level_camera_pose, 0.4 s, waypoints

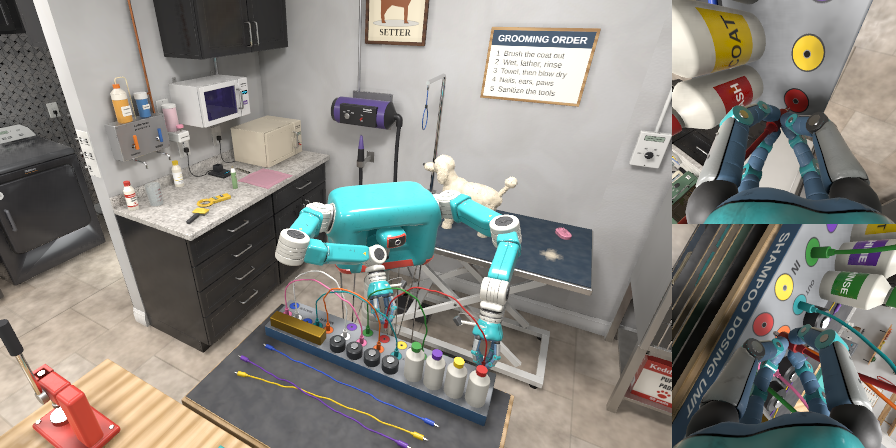R 152 905 985, 14 73 -67, -56 -49 -66, 5, tips 0 -3 122, 16 0 123, 0 15 123, -7 0 123. L 421 914 814, -14 89 -43, -47 32 82, 5, tips 0 4 121, 14 0 122, 0 -14 122, -5 0 122. Base. Camera 1923, 0 48 88, 100 1 0
R538726496514573433444451434005t500500500i500500500m500500500r500500500 L605728453486589457453532582005t500500500i500500500m500500500r500500500 B500500500

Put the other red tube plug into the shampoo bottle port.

R537729494514574434442452434000t500508495i488504494m496485492r514500492 L605728453486589457453532582000t500479483i468499475m499531477r533500469
